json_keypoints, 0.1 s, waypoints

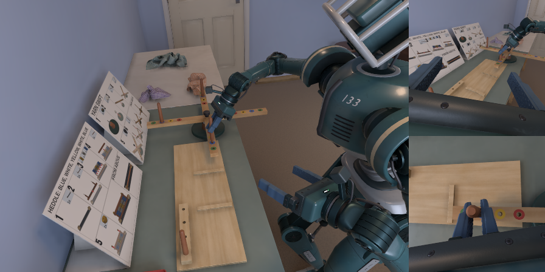R 463 -277 148, 58 14 -80, 22 -97 0, 14. L 337 208 309, 54 -84 -7, -82 -51 -25, 110. Base. Camera 519 696 786, -3 -82 -57, -99 9 -8
{"right": {"points": [393.5, -293.3, 244.4, 459.0, -260.5, 147.9, 466.6, -293.6, 147.8]}, "left": {"points": [272.6, 308.2, 316.9, 283.9, 174.4, 292.5, 391.0, 240.7, 324.6]}, "base": [0.0, 0.0, 0.000]}

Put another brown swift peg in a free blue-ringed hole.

{"right": {"points": [393.0, -294.6, 232.5, 459.9, -268.3, 135.9, 464.5, -288.0, 135.8]}, "base": [0.2, 0.2, 0.000]}
